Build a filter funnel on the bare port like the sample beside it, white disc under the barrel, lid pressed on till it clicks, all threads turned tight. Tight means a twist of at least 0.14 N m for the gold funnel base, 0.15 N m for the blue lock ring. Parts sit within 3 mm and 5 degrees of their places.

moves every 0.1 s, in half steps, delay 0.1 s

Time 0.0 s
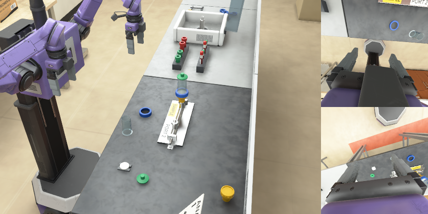C538 R409678510500600500534500594094e337663489 L469685595500600500466500406094e427635668

hold
R500494500 L500494500
R500480500e500482500 L500482500e500482500
R500462500e500462500 L500462500e500464500
R500444500e499444503 L500444500e500448500
R498434501e500436504 L498432501e497442499
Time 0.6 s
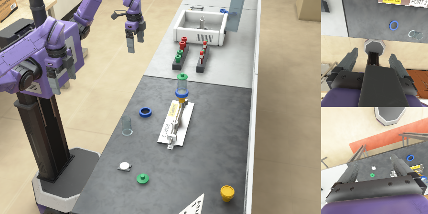C538 R409676510500600500534500594094e338660489 L469682595500600500466500406094e427633668

R498434501e499436503 L498434501e497442499
R498440501e501440502 L500440500e497442499
R500452500e500450496 L500452500e501444502
Re502468495 Le504458502
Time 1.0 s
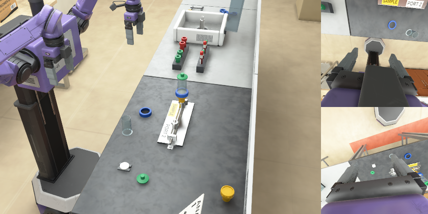C538 R408666510501600500534500594094e337651490 L469672595500600500466500406094e427623668

hold
hold
hold
hold
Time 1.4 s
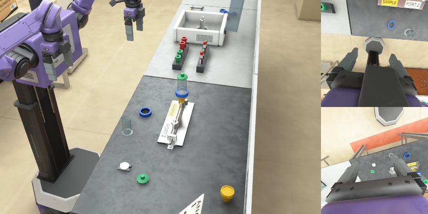C538 R409662510500600500534500594094e337647489 L469669595500600500466500406094e427618668

hold
B503500493
B508500482
L502500499 B515500468
L504502495 B521499456
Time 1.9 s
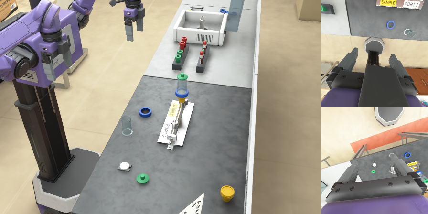C538 R407662509501600500536500593094e336647489 L469668593500600500464500407094e430618666

R503502494 L505502493 B526499444
B529498436
R496500498 B532498430
B535498426
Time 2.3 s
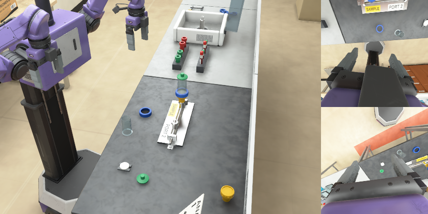C538 R400662497500600500550500587094e326647488 L474669569500600500450500413094e446618648

L497498499 B536497424
B536497422
B535497426
B533498432
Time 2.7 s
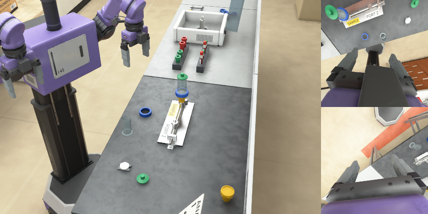C538 R384662482500600500568500573094e310647491 L473669536500600500432500427094e464618619

B529498438
R499498503 B525498446
B521499456
B515499469
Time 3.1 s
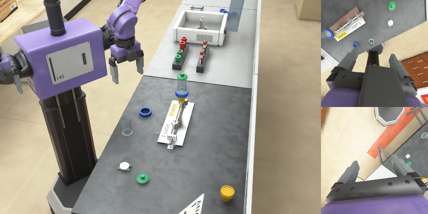C538 R369662472500600500581500559094e298647495 L467669508500600500419500441094e473618592

L502500503 B509499481
R503498505 B504500494
R503498505 L502498508 B503500506
B505500517
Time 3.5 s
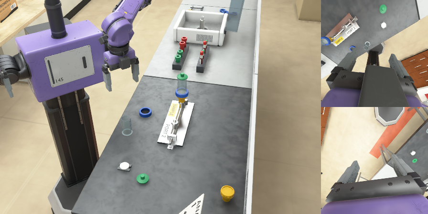C538 R364662469501600500584500554094e295647496 L464669499500600500415500447094e476618582

B509500528
B513500539
R507502496 B517500549
R506500499 L504502500 B520501559
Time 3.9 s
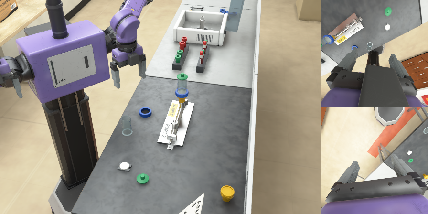C538 R375662466501600500580500560094e304647487 L472668503500600500420500440094e478618587

R505498502 B523501567
L505500504 B525501572
B526502577
B527502582
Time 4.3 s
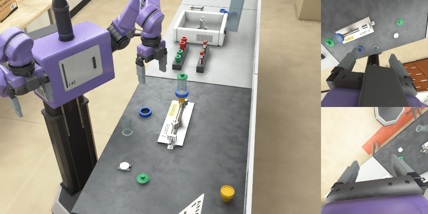C538 R404662459501600500568500573094e331646467 L493668513500600500432500427094e483618596

R503500501 B528502583
B529502583
B528502583
B527502580
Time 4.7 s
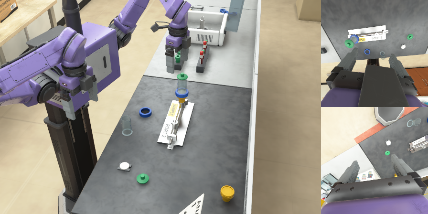C538 R443662458500600500549500587094e369646448 L516668532500600500451500413094e486618611

B526502576
B524502570
B522502562
B519501553
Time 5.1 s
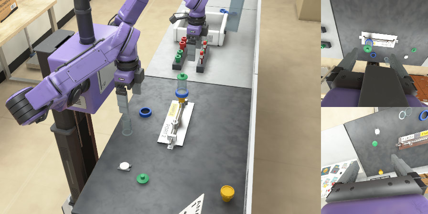C538 R478662466500600500528500596094e408646440 L532669554500600500472500404094e486618624

R496500500 B515501543
R495500498 B512501534
L495498498 B508501524
R495498498 B504501512
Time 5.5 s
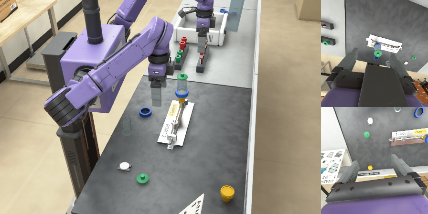C538 R498662474500600500514500599094e432646439 L540669569500600500485500401094e484618632

L495498496
L495498496
R496500498
hold
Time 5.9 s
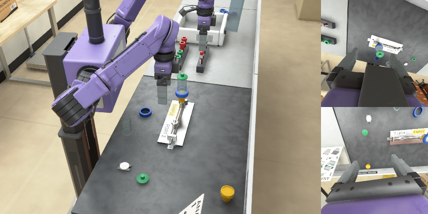C538 R500662476500600500512500599094e436646439 L540668572500600500487500401094e484618633

hold
hold
hold
hold
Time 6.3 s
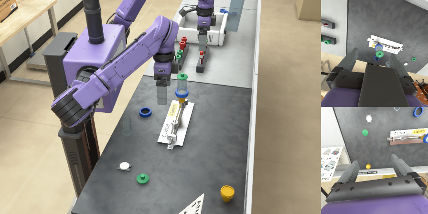C538 R500662475500600500512500599094e435647439 L541669571500600500487500401094e484618633

R508502493500494500469 B500500500
R520508486500486500500
R543522474500470500500
R560540464500452500500
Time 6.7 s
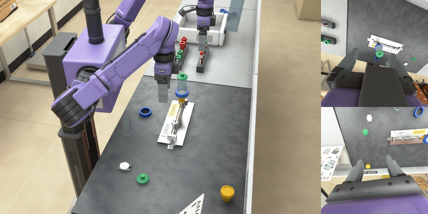C538 R501662475501600500510500600063e436647439 L540668571500600500487500401094e484618633

R575564453500430500500
R583584448500414500500
R586600445500400500500
R584608446500390500500
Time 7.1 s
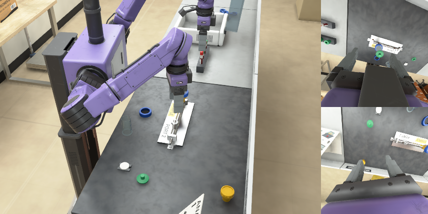C538 R512670468500600500478500598063e443652438 L540668571500600500487500401094e484618633

R581612447499386498500
R579614448501384497500
R577618449501382497500
R576620452501382497500
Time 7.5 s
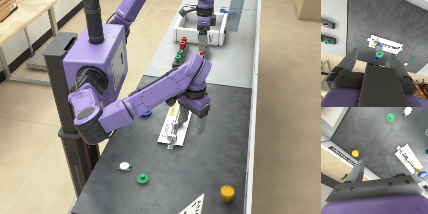C538 R525687460499600501427499568063e450662436 L540668571500600500487500401094e484618633

R575620453499382498500
R575620453499382498500
R575622453499382498500e547558515
R573622454499382498500e549562518
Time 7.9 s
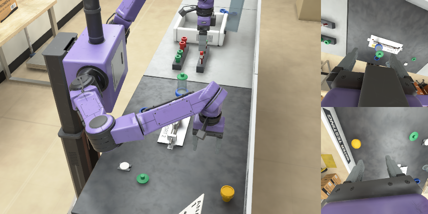C538 R536706452499600501401499512063e457670437 L540668571500600500487500401094e484618633

R569618456501386497500
R564612459501392497500
R555596464501404497500
R548580471499420498500
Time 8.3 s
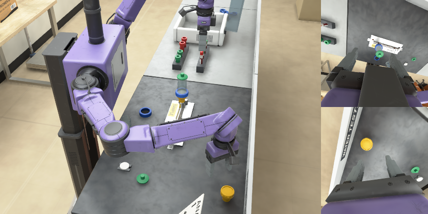C538 R547724445499600501412499452063e465679440 L540668571500600500487500401094e484618633

R537556479499440498500
R524538486499460498500
R514520492499476498500
hold
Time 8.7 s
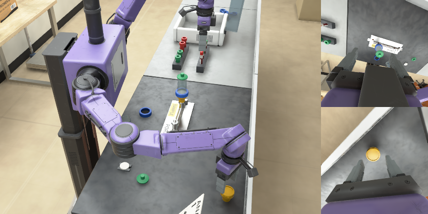C538 R554735441499600501436500423063e471684444 L541668571500600500487500401094e484618633

hold
R502500499
hold
hold
R501508502
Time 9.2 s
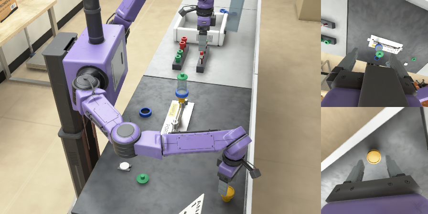C538 R555736441499600500440500420063e471684445 L540668571500600500487500401094e484618633

R501516502
R501532502e502522503
R503544501e500522504
R501548502e502522503
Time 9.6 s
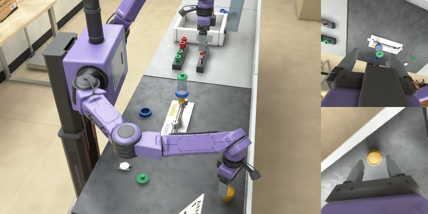C538 R555739441499600500440500420063e471685445 L540668571500600500487500401094e484618633

R500542500e497516502
R500532500
R500520500
R500512500
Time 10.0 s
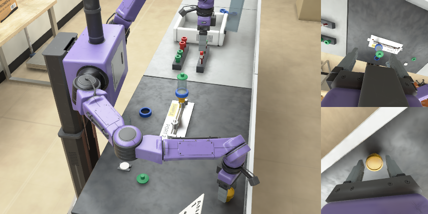C538 R555746441499600500440500420063e472688446 L540668571500600500487500401094e484618633

hold
R500502500
hold
hold
R500500500500500500480
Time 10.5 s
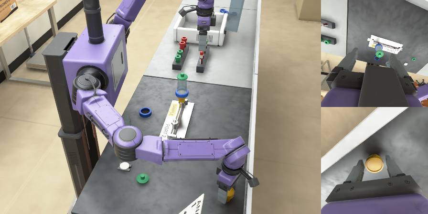C538 R555747441499600500440500420063e472689446 L540668571500600500487500401094e484618633

hold
hold
hold
R500492500
R500482500500500500496
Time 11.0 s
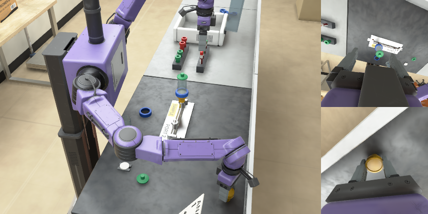C538 R555747441499600500440500420046e472689446 L540668571500600500487500401094e484618633

R494468510500496500500
R485458529500488500500
R470452556500472500500
R456448585500456500500
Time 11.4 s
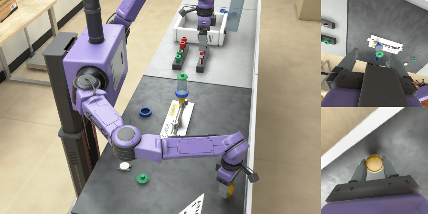C538 R554742443499600500443500418046e471687445 L541669571500600500487500401094e484618633

R443450606500438500500e460492474
R436450622501422502500
R431454629501410502500
R428456633501402502500
